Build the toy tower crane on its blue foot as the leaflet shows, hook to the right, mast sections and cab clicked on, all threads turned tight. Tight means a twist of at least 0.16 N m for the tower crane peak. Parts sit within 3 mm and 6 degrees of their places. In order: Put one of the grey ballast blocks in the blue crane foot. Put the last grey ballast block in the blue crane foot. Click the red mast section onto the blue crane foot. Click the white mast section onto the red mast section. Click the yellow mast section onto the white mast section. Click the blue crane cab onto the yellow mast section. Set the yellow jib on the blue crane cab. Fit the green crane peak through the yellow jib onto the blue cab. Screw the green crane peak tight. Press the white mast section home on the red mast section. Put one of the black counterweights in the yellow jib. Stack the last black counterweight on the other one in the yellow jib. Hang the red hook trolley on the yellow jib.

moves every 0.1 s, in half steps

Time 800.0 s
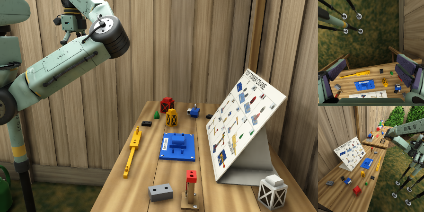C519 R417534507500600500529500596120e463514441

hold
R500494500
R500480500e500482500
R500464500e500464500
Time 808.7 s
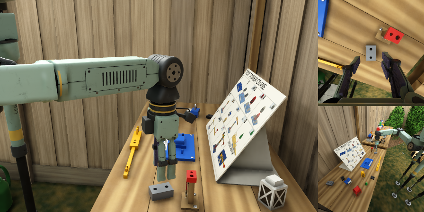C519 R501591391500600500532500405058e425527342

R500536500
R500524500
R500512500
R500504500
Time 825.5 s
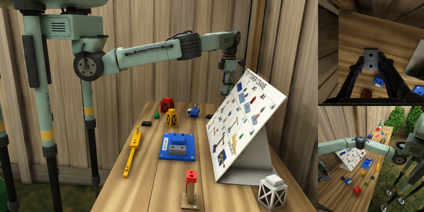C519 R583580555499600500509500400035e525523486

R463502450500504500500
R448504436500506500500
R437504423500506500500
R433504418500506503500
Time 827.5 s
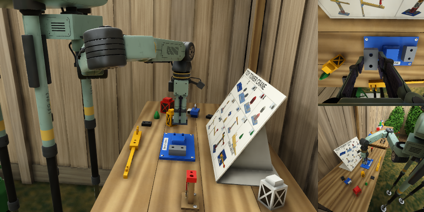C519 R520589478500600500489500401035e466520406

R496540495
R499528498e500520494
R500514500
hold
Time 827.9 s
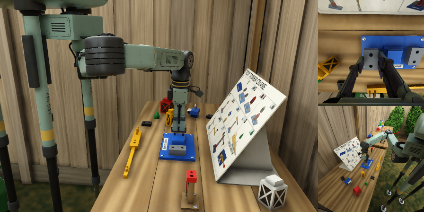C519 R519596477500600500489500401035e466524405

hold
hold
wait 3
R500504497
R502510496
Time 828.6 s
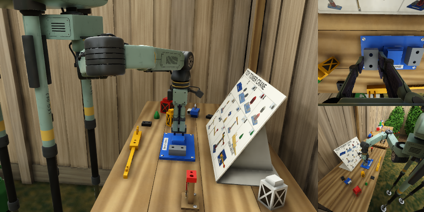C519 R519596477500600500489500401035e466524405

R500516497
R499520498
R498522501
R500520500
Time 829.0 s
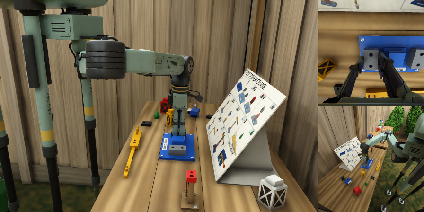C519 R519601477500600500489500401035e466525405

R500512500
hold
R500500500
hold
R500500500500500500510
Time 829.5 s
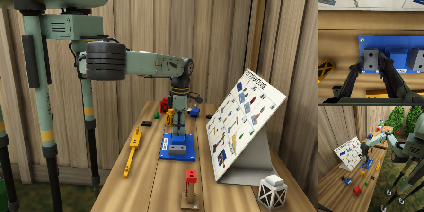C519 R519602477500600500489500401035e466526405

R500500500500500500507
hold
hold
R500496500
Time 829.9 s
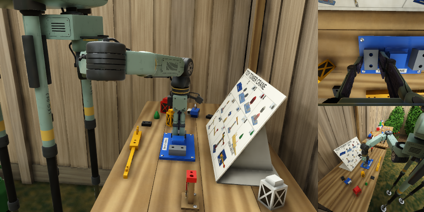C519 R519602477500600500489500401042e466526405

R500484500
R500464500
R500438500
R501420504500500500503
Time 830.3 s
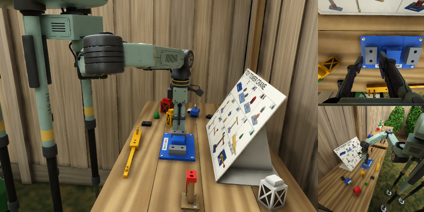C519 R519592477500600500489500401043e465523405

R498424531500504500500
R494442563501510502506
R492466589501512502500
R490484603500514500506
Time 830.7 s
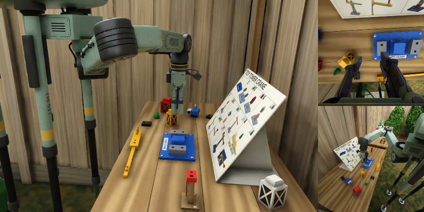C519 R518582490500600500483500402051e472514410

R489492610500516500500
R489494610500518500506e594490564
R490492608501516502500e595506569
R489494610503516500505e595520574
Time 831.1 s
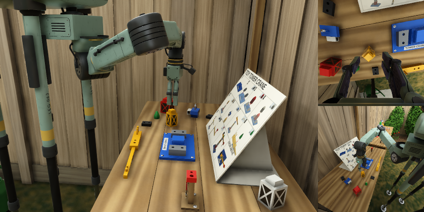C519 R516580513499600499471499404060e491511424

R489492610502516499500e588512585
R489492610502516499506
R490492608500516500500e567488600
R490494608501516502506e567512600
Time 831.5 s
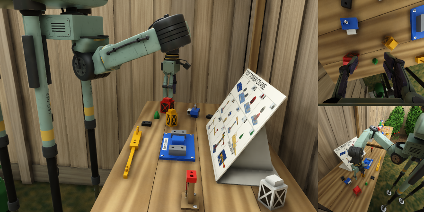C519 R514579535500600499460499408069e508511443

R490496606503516500500e559518600
R491500600502516499503e546508597
R491510579502512499500
R494520558502508499500
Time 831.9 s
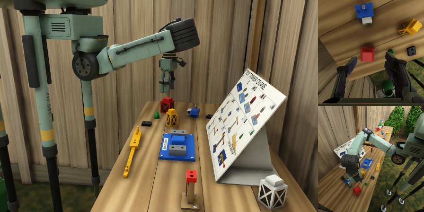C519 R512580554500600500451500413074e518513463

R498526531
R499524511
R500514500
R500504497
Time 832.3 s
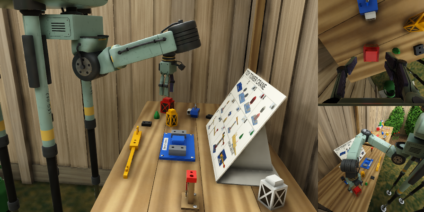C519 R511584557500600500450500413075e520514467

hold
hold
hold
R500514500500502500497
R500530500
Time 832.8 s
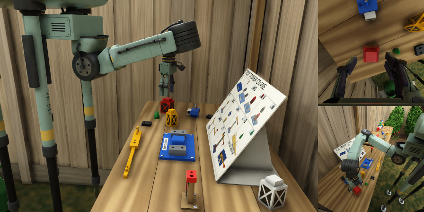C519 R511585557500600500450500414072e520514467

R500542500500500500494
R500546500500498500494
R498548501
R497546500
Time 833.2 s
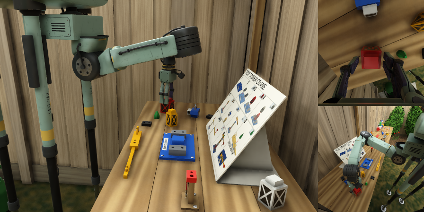C519 R511595557500600500450500413065e522519468

R500536500
R500526500
R500514500500502500500
hold
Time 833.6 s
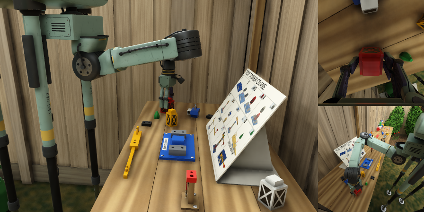C519 R511600557500600500450500414065e522521469

hold
R500498500500500500478
hold
hold
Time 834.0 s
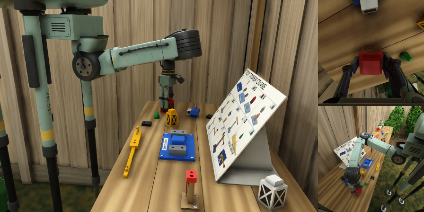C519 R511600557500600500450500414054e522521469

hold
hold
hold
hold
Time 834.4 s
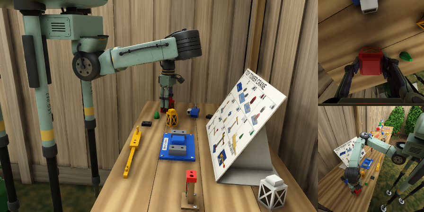C519 R511600557500600500450500414051e522521469

hold
R500498500500500500490
R500484500
R500462500
